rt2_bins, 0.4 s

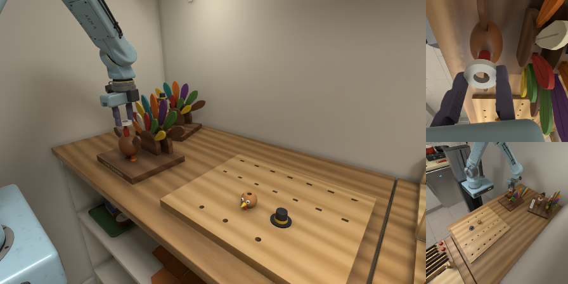R 497 196 157, 0 -1 -100, 97 25 0, 38. Base. Camera 145 -482 363, 69 62 -38, 66 -75 -1

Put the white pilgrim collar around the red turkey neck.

0 128 128 119 128 128 128 255 128 128 128
